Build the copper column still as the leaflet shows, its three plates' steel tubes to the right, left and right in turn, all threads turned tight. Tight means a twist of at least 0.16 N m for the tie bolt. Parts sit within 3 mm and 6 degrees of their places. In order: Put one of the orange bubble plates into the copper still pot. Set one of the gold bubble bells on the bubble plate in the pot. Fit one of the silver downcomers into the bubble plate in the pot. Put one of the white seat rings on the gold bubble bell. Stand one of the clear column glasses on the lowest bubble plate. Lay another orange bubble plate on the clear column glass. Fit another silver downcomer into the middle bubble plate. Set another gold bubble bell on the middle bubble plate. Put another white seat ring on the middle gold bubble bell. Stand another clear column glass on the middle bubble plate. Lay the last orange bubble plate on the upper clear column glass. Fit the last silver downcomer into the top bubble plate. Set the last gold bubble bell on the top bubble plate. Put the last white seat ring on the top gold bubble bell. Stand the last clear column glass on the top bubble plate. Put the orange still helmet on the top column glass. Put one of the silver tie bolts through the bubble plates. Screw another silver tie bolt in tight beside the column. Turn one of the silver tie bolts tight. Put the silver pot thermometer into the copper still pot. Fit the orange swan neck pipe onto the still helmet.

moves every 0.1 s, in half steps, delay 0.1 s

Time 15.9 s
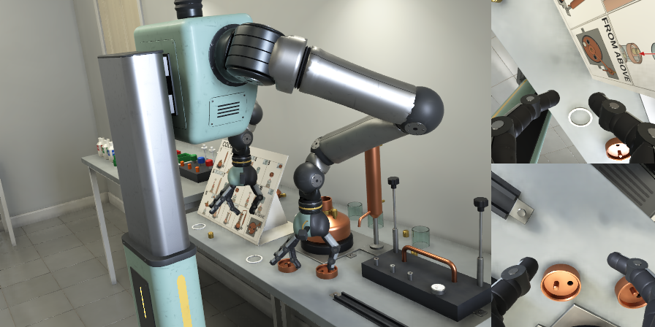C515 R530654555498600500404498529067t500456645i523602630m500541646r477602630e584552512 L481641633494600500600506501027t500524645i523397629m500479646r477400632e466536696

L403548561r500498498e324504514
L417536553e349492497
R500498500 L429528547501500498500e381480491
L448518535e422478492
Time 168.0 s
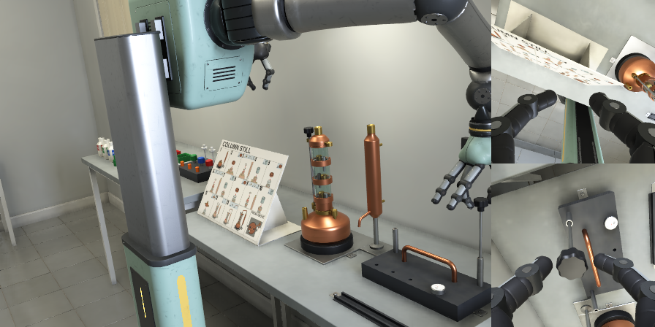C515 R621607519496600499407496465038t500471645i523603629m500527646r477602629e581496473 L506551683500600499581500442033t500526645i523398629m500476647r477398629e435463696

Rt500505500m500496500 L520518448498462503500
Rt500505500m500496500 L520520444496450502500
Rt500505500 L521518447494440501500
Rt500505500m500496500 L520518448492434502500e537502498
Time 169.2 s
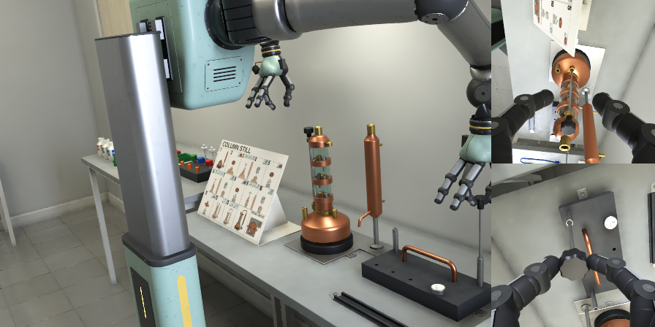C515 R621604519496600499407496465024t500479645i523594637m500521646r477594636e580496473 L521563649507599489576502565037t500528645i523398629m500473647r477398629e456467696

R497446501i500493504r500493504 L515516448493432496500e539512495
R496444499i500493504r500493504 L517516449494434494500e545506489
R496444499t500510496i500493504r500493504 L518518447496436495500
R498446499 L517516444498446496500
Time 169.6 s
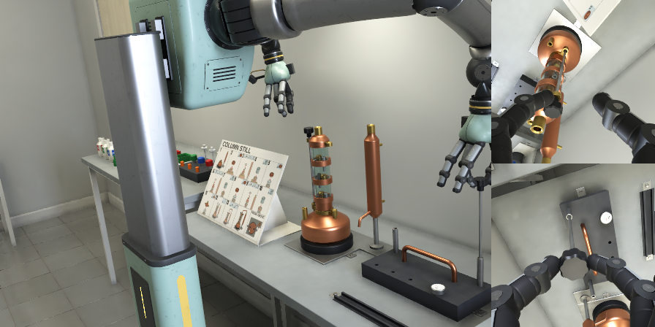C515 R621593519496600499407496465024t500479645i523585642m500521646r477586641e579493470 L525567638516598492535502594037t500528645i523398629m500473647r477398629e465468694

R500444500i500495502r500494503 L517516444498458496500
R497444501r500495503 L514514454498474496500
R496448502i500497501 L508508469499490497500
R496452507498500499500e503478509 L500504486
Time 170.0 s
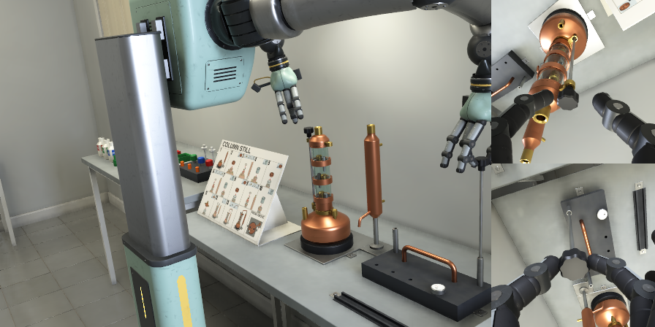C515 R622582519496600499407496465024t500479645i523579645m500521646r477579644e577490468 L530570627520598495510503599037t500528645i523398629m500473647r477398629e479469689

R493460514e506472513
R490468534e515476529
R486472558e520468539
R482474582e528464559
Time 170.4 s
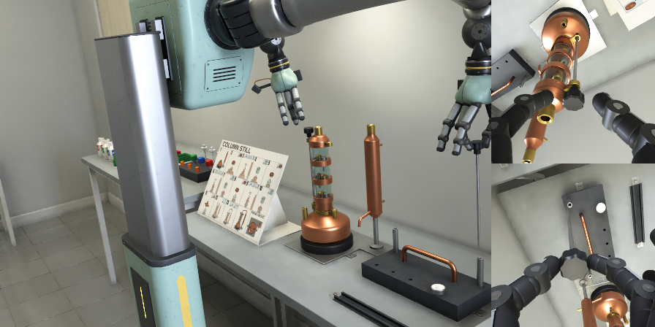C515 R620574524497600499407496465024t500479645i523578645m500521646r477578645e578485469 L530570626521598496509503600037t500528645i523398629m500473647r477398629e481470687

R477470600500496500500e532470571
R470468612500488500500e531460585
R464468610500480500500e522450586
R456462610500470500500
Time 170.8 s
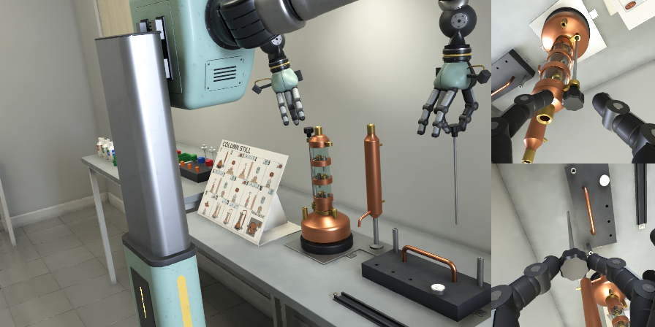C515 R616568546497600498409496459024t500479645i523578645m500521646r477578645e584477484 L530570626520598495510503600037t500528645i523398629m500473647r477398629e482470687

R448456609502460501500e511454589
R440452595502456501500e500446581
R430442585500454500500e493446572
R419438569500456500500e486448558 L497498498500498500500
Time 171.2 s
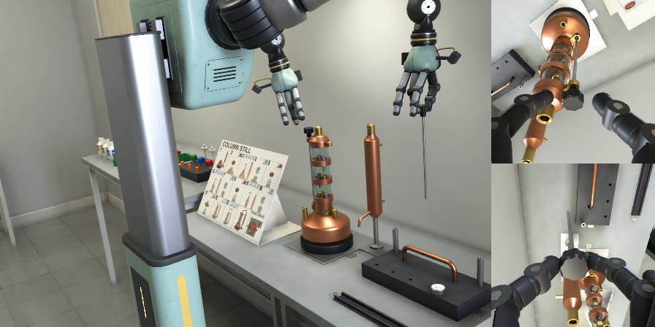C515 R605559569497600497425496434024t500479645i523578645m500521646r477578645e586466502 L530570626521598495510503600037t500528645i523398629m500473647r477398629e482470687

R411432559502454501500e474434550
R408430542500456500500e470438538
R405426536500456500500e468442531 L497498501
R403428532501456503500e459434530
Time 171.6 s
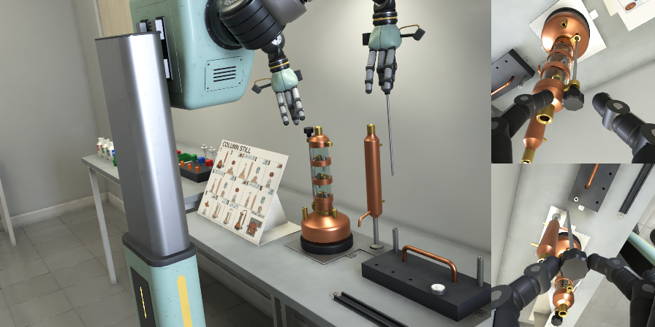C515 R585544581499600496452496412024t500479645i523578645m500521646r477578645e581452512 L530570626520598496509503600037t500528645i523398629m500473647r477398629e482470687

R404430533501456503500e454434530
R408434538500460500500
R411436544500466500500
R423448545501476503500
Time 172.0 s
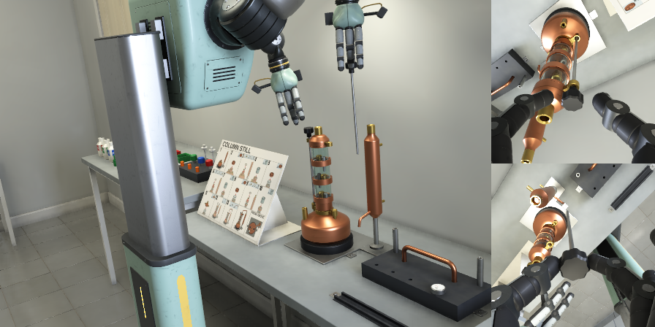C515 R565529590500600496482496402024t500479645i523578645m500521646r477578645e571439518 L530570626520598496509503600037t500528645i523398629m500473647r477398629e482470687

R438458540501486503500
R458470532
R474480521
R487490508
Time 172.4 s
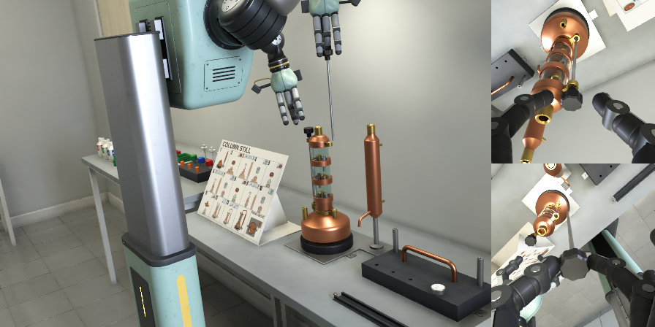C515 R553521598500600496491496400024t500479645i523578645m500521646r477578645e565433527 L530570626520598496509503600037t500528645i523398629m500473647r477398629e482470687

hold
hold
hold
hold
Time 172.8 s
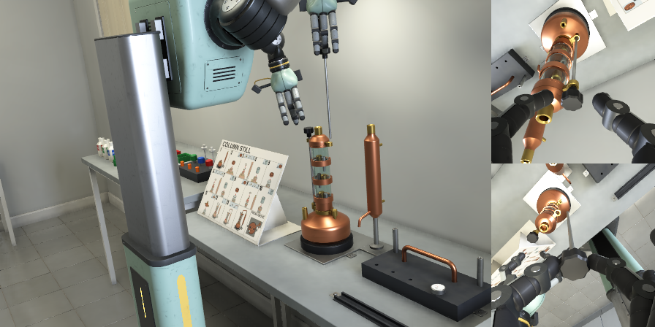C515 R552520599499600496491496401024t500479645i523578645m500521646r477578645e564433528 L530570626520598496509503600037t500528645i523398629m500473647r477398629e482470687

R498500496
hold
hold
R499498497
hold
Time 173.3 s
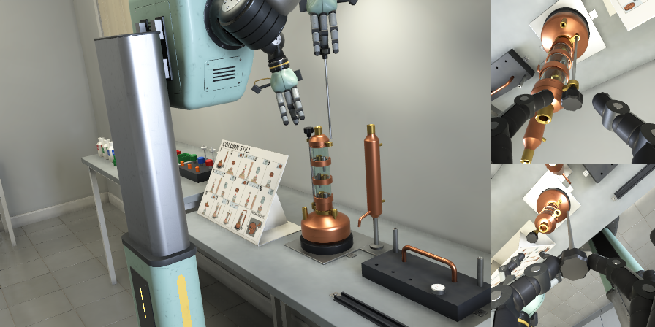C515 R552520599499600496491496400024t500479645i523578645m500521646r477578645e565433528 L530570626520598496509503600037t500528645i523398629m500473647r477398629e482470687

R497498501
R497502515
R496508528498500499500
R496510536497500501500
R497510534e491502539
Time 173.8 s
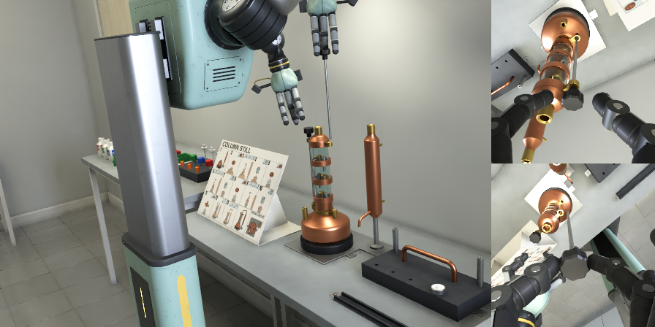C515 R552521602500600496491496401024t500479645i523578645m500521646r477578645e564433532 L530570626520598496509503600037t500528645i523398629m500473647r477398629e482470687

R497514519
R498518503
R499520494
R499522494
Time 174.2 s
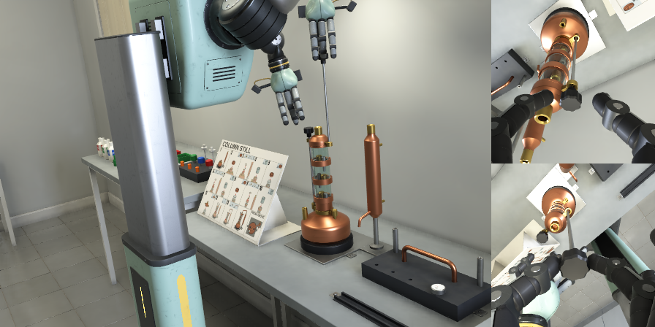C515 R552525607499600495491495401024t500479645i523578645m500521646r477578645e564434537 L530570627520598495509503600037t500528645i523398629m500473647r477398629e482470687

R498534496
R498548496t500509497m500483494
R498562499
R498572499
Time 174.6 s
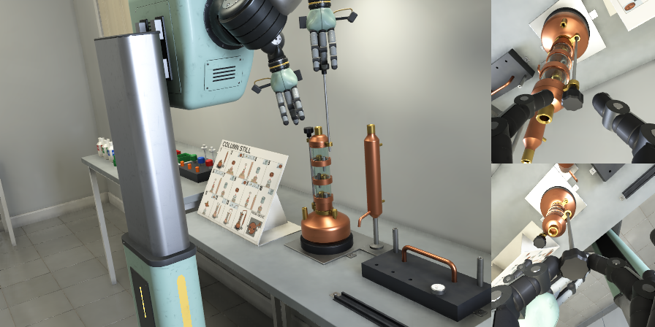C515 R552533607499600495491495401024t500479645i523578645m500521646r477578645e567438539 L530570626521598496509503600037t500528645i523398629m500473647r477398629e482470687

R498580496
R498580496e517538528
R498578496
R498576496
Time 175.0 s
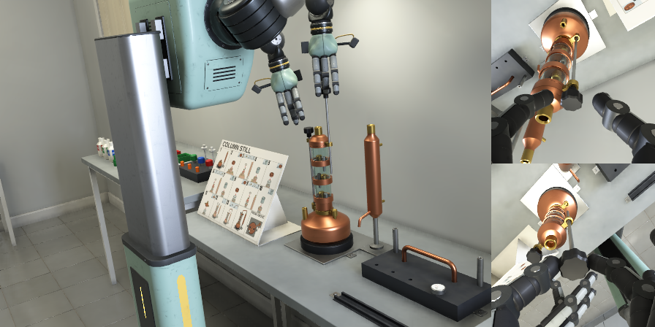C515 R552550607499600495491495401024t500479645i523578645m500521646r477578645e572447544 L530570626520598496509503600037t500528645i523398629m500473647r477398629e482470687

R498576496
R498572499
R498556499
R499536497
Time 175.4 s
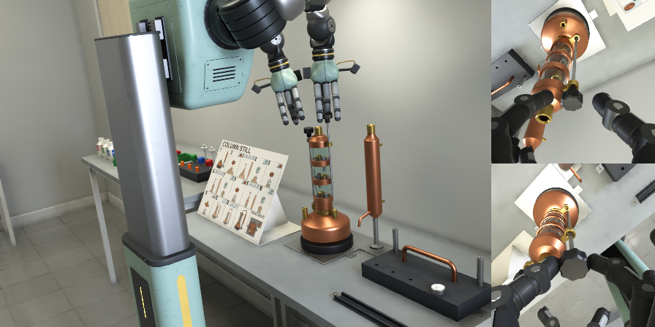C515 R552567607499600495491495401024t500479645i523578645m500521646r477578645e575456550 L530570626521598496509503600037t500528645i523398629m500473647r477398629e482470687

R498518496
hold
hold
R498498499
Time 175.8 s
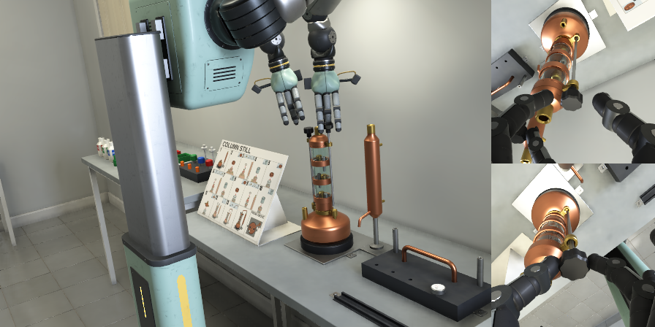C515 R552572607499600495490495401024t500479645i523578645m500521646r477578645e576460552 L530570626520598496509503600037t500528645i523398629m500473647r477398629e482470687

R498500499
R499508497501500498500
R498516496
R497516498501500498500
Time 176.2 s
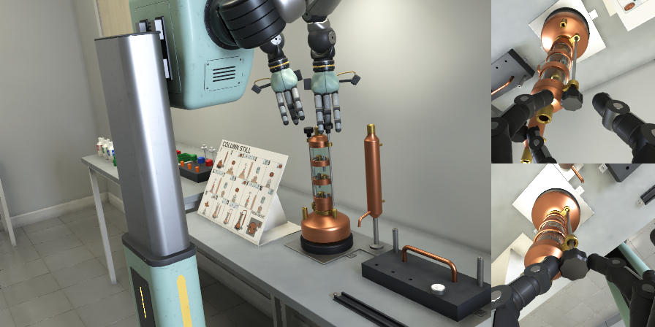C515 R552573607500600495490495401024t500479645i523578645m500521646r477578645e576460552 L530570626521598496509503600037t500528645i523398629m500473647r477398629e482470687

R498514499
R498512496
R498510496
R501506498
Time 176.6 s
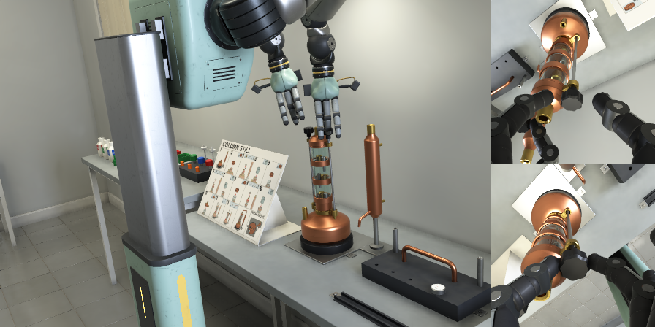C515 R552577607500600496490496401024t500479645i523578645m500521646r477578645e577463554 L530570626520598496509503600037t500528645i523398629m500473647r477398629e482470687

R503502502499500502500
R503498502
hold
hold
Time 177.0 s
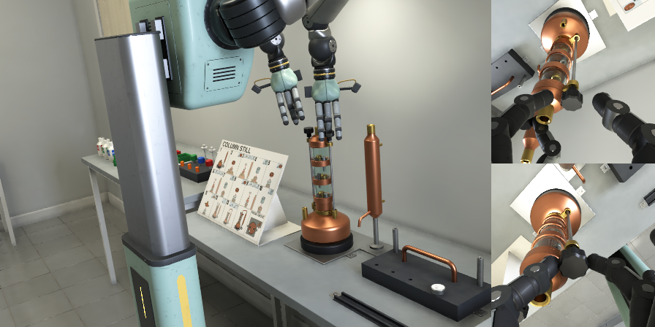C515 R552578607499600495491495401024t500478645i523578645m500520646r477578645e577464554 L530570626521598496509503600037t500528645i523398629m500473647r477398629e482470687

hold
R501498498500502500500
R501500498500512500500
R501500498499542497500
R501500498499574494500
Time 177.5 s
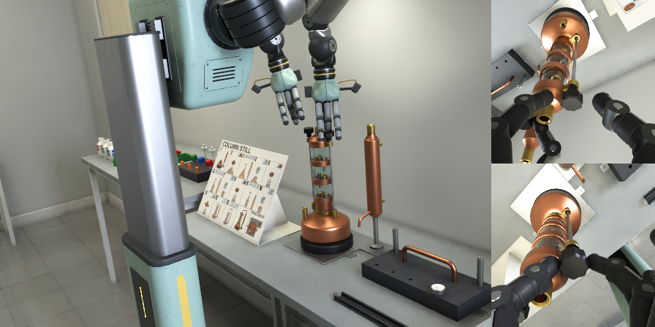C515 R552578607499600495487495401024t500478645i523578645m500520646r477578645e577464554 L530570626521598496509503600037t500528645i523398629m500473647r477398629e482470687

R501502498499588494500
R501500498500590493500
R499500497500590493500
R499502497501590496500
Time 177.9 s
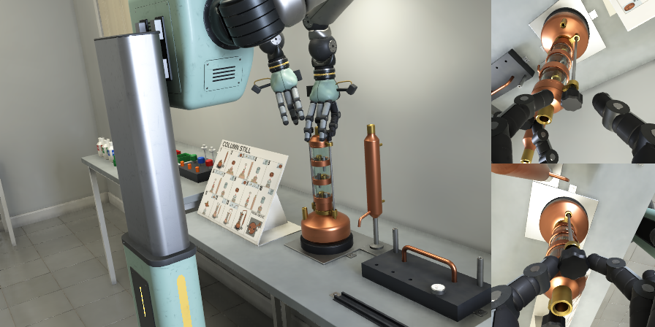C515 R552578607500600495433496426024t500479645i523578645m500521646r477578645e580469553 L530570626521598496509503600037t500528645i523398629m500473647r477398629e482470687

R499500497501590496500
R499500497499590494500
R499500497499592494500
R499500497499572494500
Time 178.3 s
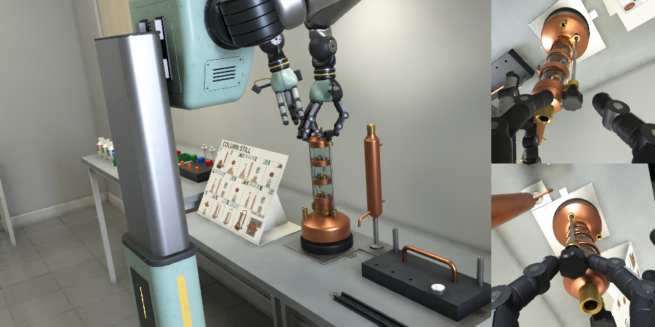C515 R552578607499600495401498486024t500478645i523578645m500520646r477578645e582474552 L530570626521598496509503600037t500528645i523398629m500473647r477397629e482470687

R499500497499536497500 Lr500501501
R499500497501510498500 Lr500500501
hold
hold
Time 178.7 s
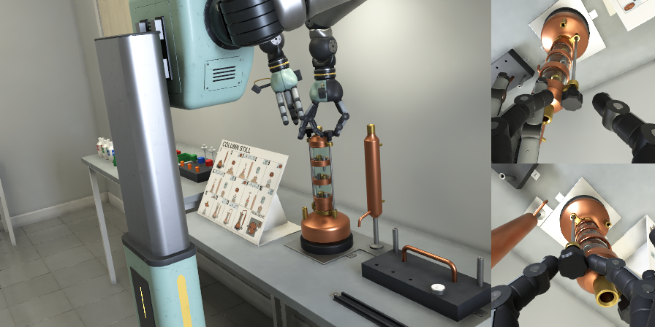C515 R552578607499600495402500519024t500478645i523578645m500520646r477578645e583477551 L530570626521598496509503600037t500528645i523398629m500473647r477397629e482470687

Rt500506498m500491497 Lt500499500m500502500
R499500497500496500500t500501500m500499500 Lt500495499i500502502m500508498r500501500
R498500496503472499500t500499500m500501500 Lt500498500i500499500m500502500r500499499
R498500496509444501500e500484488 L499500497m500499500r500498498
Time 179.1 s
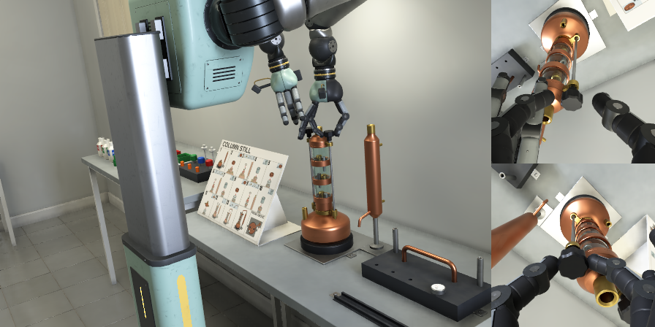C515 R552578607499600495402500518025t500478645i523578645m500521646r477578645e583477551 L530570626521598496509503600034t500527645i523398629m500476646r477399631e482470687

R499498494512420503500t500499500 L509506497500500500500m500497501
R498498492514404507500t500499500m500501500 L522514495r500502501
R499498494515396510500t500498500 L533518493r500497497
R500498493513392513500e508490469 L541520496500500500500r500502501
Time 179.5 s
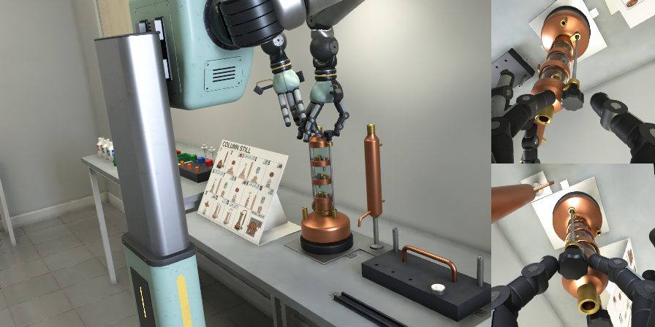C515 R552579607498600502407499464028t500476645i523577645m500522646r477577646e584474546 L532572626520598495509503600033t500526645i523398630m500475647r477399630e484471687

R499498490509392515500t500499500r500504498 L533522505r500504504
R496498488509392515500m500497499r500509496 L520524513r500508509
R491494492509406515500r500513494 L508526513
R493494496504432512500r500512494 L502522504r500511511
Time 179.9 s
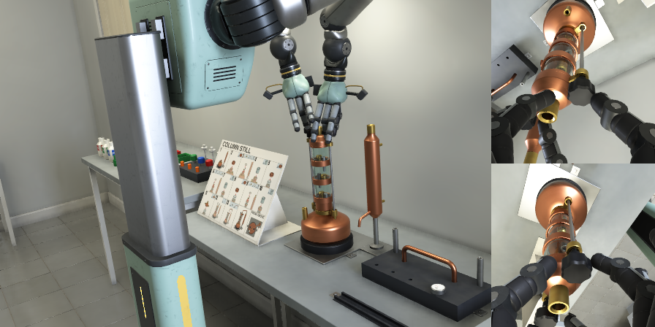C515 R553579606485599502461495408031t500475645i523578645m500524646r477570649e585472543 L538576624521598494512504599034t500526645i523399630m500475647r477388620e488474685

R498496499503462507500r500503498 L497510498
R499498497r500499500 Lr500501501
Rr500498501 L498498499500500500500
L499498497
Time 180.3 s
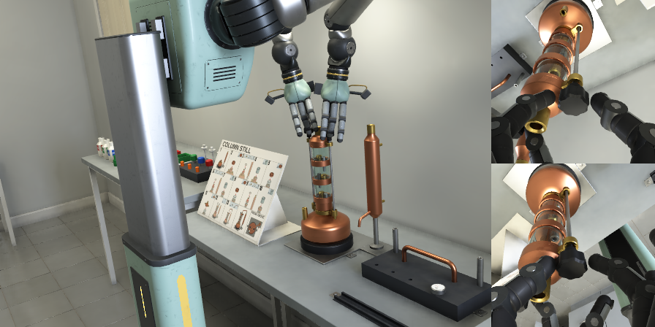C515 R553578606479598498492496400030t500474645i523578645m500522646r477579644e584471544 L539579625520598495510504599034t500526645i523399630m500475647r477399630e489476685

Rt500501499
Ri500525484m500500501r500524484 Lt500498500m500502500
Rt500501500m500497501 Lt500495500m500505500
L497498498500502500500m500505500
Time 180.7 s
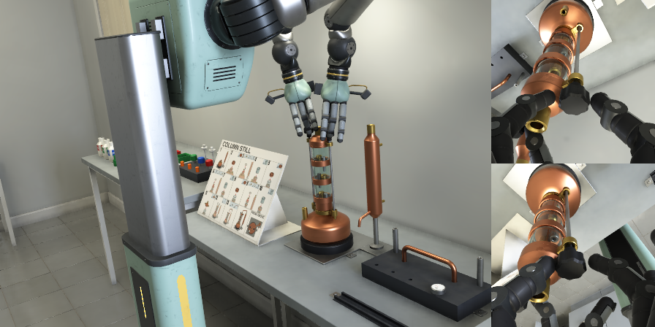C515 R553578606479598498492496400030t500474645i523583643m500522646r477583643e584471544 L539579625520598494510504599033t500526645i523399630m500475647r477397629e489476685

Rt500502499m500498499 Lt500499500m500501500
R497498498500510500500t500508498i500499501m500491497r500499501 L498498499500508500500t500496499i500500499m500507498r500501501
R497498498501548498500t500514496i500494505m500483493r500496503e510508478 L498498499500546500500t500489496i500503502m500516494r500504503e487496506
R496498495501586498500t500517494m500478490r500494505 L497498501501586498500t500483493i500505504m500524489r500507506
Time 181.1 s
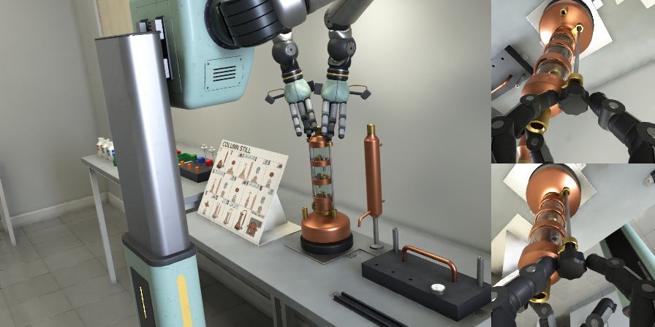C515 R553578606479598499489496401026t500475645i523602630m500519646r477601630e584471543 L539579625520598494513504599027t500524645i523399631m500479647r477397629e488476685

R496498495501608498500i500494505m500479491r500494505 L499498502501608498500t500486495i500506504m500521491r500506505
R496498495500616500500t500517494i500494505m500477491r500494505 L501496503501616498500t500485494i500504503m500523490r500506505e497486498
R496498495500620500500i500493505r500493505e510520473 L502496501501620498500i500503502r500506505
R496498495500618500500i500493505r500493504 L502496501501618498500r500507505
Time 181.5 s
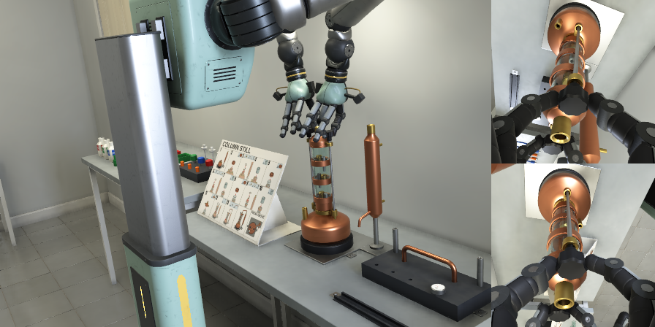C515 R552579606484598514424497435023t500477644i523595636m500518645r477595636e588476534 L539579625511598482577503564024t500522644i523410639m500480646r477404635e485475687

R495498497500614500500i500496503r500493504 L502496501500614500500
R495498497498608499500i500496502m500477490r500493504e500522522 L502496501500608500500
R497498498499580497500i500499501r500493504e501528524 L500496500501580498500i500498499r500503502
R498498496501538498500 L500496500501536498500
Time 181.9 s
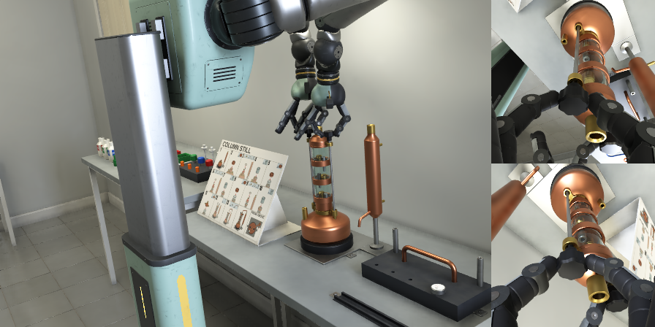C515 R552579606499598521401496514023t500477644i523588641m500518646r477586641e589480534 L539579626493598479599504484024t500522644i523414642m500480646r477411640e492470680

Ri500498501r500494503 L500496500501508498500
Ri500499500
Rt500515495m500478491 Lt500486495m500521491
R498496496498498499500t500508498m500489496r500501500 Lt500493498m500511497
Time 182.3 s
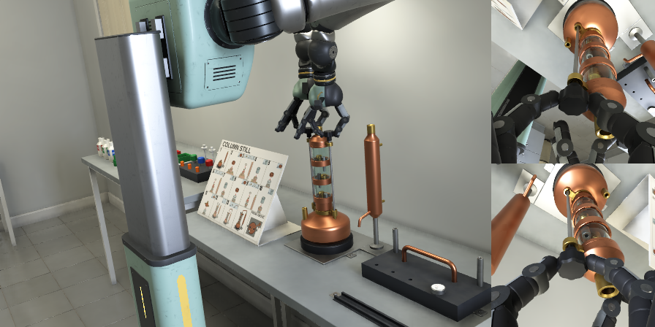C515 R552579606503598521405497531023t500477644i523586642m500519646r477579644e589483535 L539579626490598481595503468024t500522644i523412640m500480646r477413641e495468678

R498498496498496499500t500499500i500501500m500499500r500502499 L500496500501496498500t500501500m500501500
R498498496498468499500i500500501m500501500e500488493 L497496501500468500500m500499500
R501498496497426501500i500500501e502482479 L496496499500426500500t500501500
R501498498499398502500t500500499 L494498498500398500500e461526537
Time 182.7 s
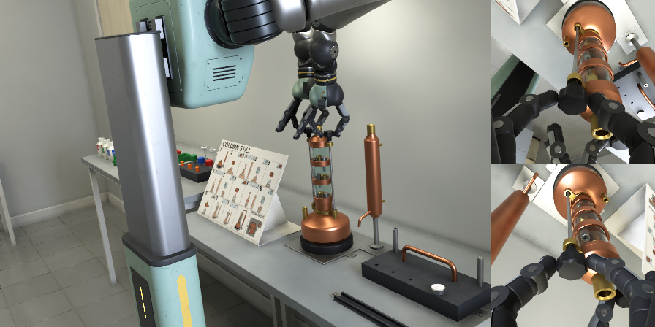C515 R552578606500598521401497513027t500475645i523588641m500520646r477580644e589482535 L539579626493598480599504485028t500524644i523411640m500478646r477413641e493469679

R500498500502388501500m500500499 L494500498500388500500
R500498500500384500500e496488509 L495500497500384500500
R501498503500384500500 L495498497499384502500
R501498503499384502500e483474544 L495498497499386502500e504512501
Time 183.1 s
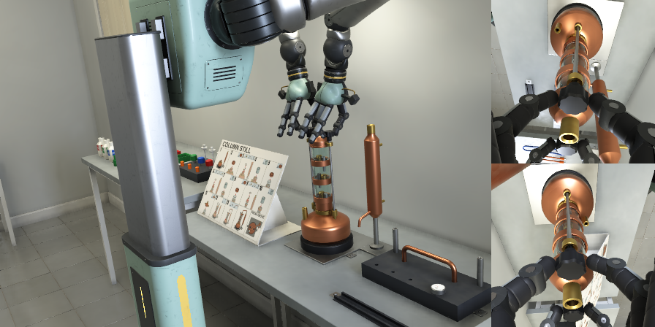C515 R553578606485598513424497435028t500475644i523586642m500521645r477581644e589479532 L539579625511598482577503564028t500524645i523411640m500478646r477413641e486474687

R500500500499384502500t500501500 L496500495500384500500t500500499e515526495
R498498499500406500500 L497500493500404500500e519554500
R498498499500450500500i500517487m500499500r500521486 L498498496500448500500
R498498499500484500500t500505499i500515489m500493499r500518489
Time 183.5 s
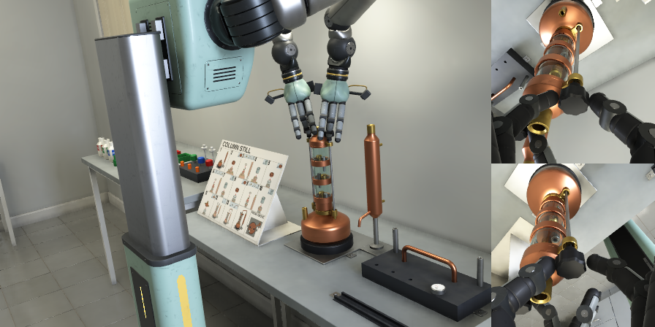C515 R553578606479598498490496401029t500474644i523586642m500521645r477581643e585473542 L538579625521598494512504599028t500525644i523411640m500478646r477413641e487481687

Rt500509498i500508494m500487497r500507496 Lt500499500
Rt500508498i500498501m500489497r500493504
Rt500510497i500494504m500487495r500493505 Lt500501501i500486489m500501500r500485488
Rt500515495i500493505m500480492r500493504 L498500499499502502500t500494499i500488490m500511497r500488491
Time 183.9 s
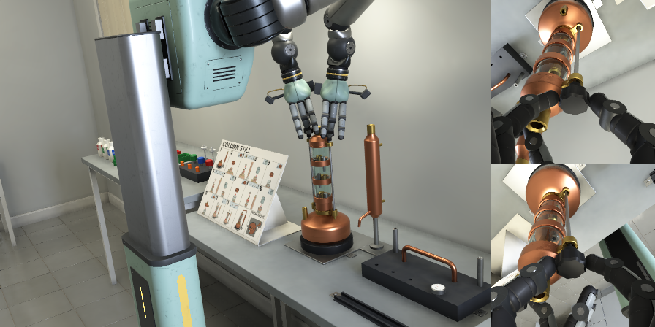C515 R553578606479598498492496400025t500475644i523595636m500518645r477591638e585472544 L539579625521598495509503600028t500525644i523411640m500479646r477413641e488482687

R499498497502500501500i500493504m500480491r500493504 Lt500488496i500494495m500520492r500494496
Rt500517495i500493504m500478491r500493504 Lt500484495i500503502m500524490r500506504
R498498496501518498500i500493504r500493504 L498498499500518500500t500486495i500506505r500506505
R498498496501560498500t500517494i500493504r500494503 L499498502501560498500t500485495i500506505m500523490r500507505e482490510
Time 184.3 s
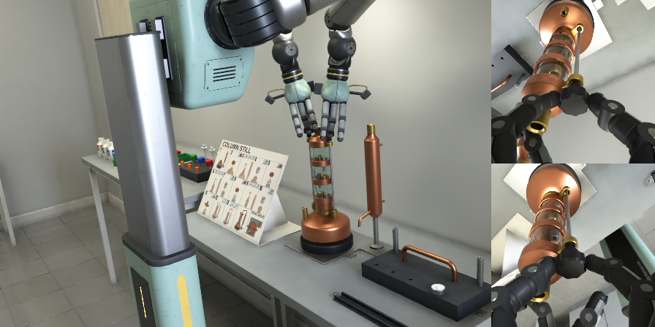C515 R553578606479598499490497401024t500476644i523587641m500518645r477584642e585473543 L539579625520598494512504599024t500523644i523404634m500481645r477406636e488482687

R497498493500596500500i500493504r500495502 L499498502501594498500i500507505r500507504
R497498493500608500500e517528456 L501496503501608498500i500506504r500504503
R496500495500610500500 L502496501500610500500r500504502
R496498495500612500500e507518478 L502496501500612500500i500504502r500504502
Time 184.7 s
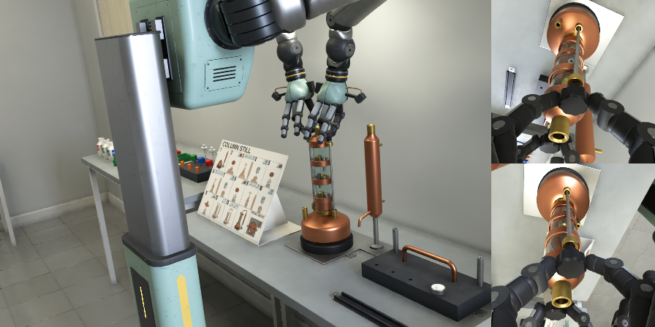C515 R552578606483598513429497430024t500476644i523580645m500518645r477578645e589477534 L538579625511598483573504569024t500522644i523411640m500481645r477412640e484481689

R496498495500612500500 L502496501501614498500i500504502m500524490r500502501
R496498495498610499500 L503496499499610497500i500504502r500503502e535470468
R496498495498606499500 L503496499500606500500i500505502r500503502
R497498498501574498500 L503496499501574498500i500505502r500502501
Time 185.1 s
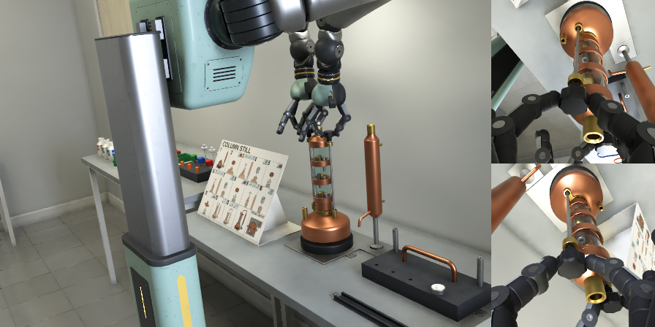C515 R552578606498598521400497507024t500477644i523579645m500518646r477578645e590481532 L539579626494598479600504491024t500522644i523416642m500481646r477416643e490476684

R498498496501530498500e501514510 L500496500501530498500
R498498496500508500500 Li500504502
Lr500501500
Rt500514495m500479491 Lt500486495i500502501m500521491
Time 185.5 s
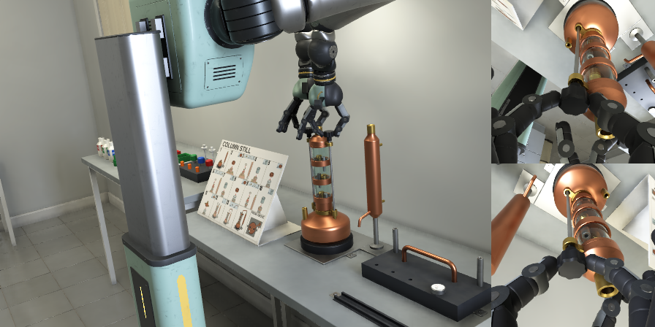C515 R552578606503598521405496531024t500477644i523579645m500519646r477578645e589483535 L539579626490598481595504468024t500523644i523421644m500481646r477417643e494473680

R499498497498498499500t500506498m500490497 Lt500494498i500499500m500510497
R499498497498496499500t500499500m500500501 L500496500500496500500t500501500i500498499m500500501r500499500
R499498497500464500500m500501500e498482489 L498496499500464500500m500499500
R501500496500422500500t500499500 L498498499500422500500t500501500
R501498498500398500500 L494500498500398500500m500501499
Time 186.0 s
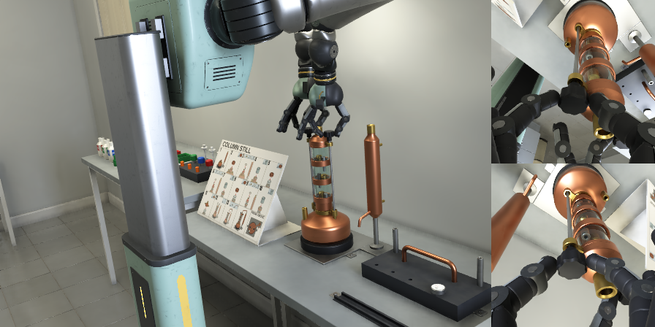C515 R552578606501598521402497520027t500476644i523579645m500521647r477578645e589481534 L539579626492598480598504478027t500524644i523421644m500479647r477417643e493474682

R500498500500388500500i500502499m500500499r500502499e500490493 L495498497500388500500e466524530
R500500500500388500500 L495498497500388500500
R500498500500386500500 L495500497500388500500m500502499
R500498500500388500500e485476541 L495500497500388500500t500499500e502512501
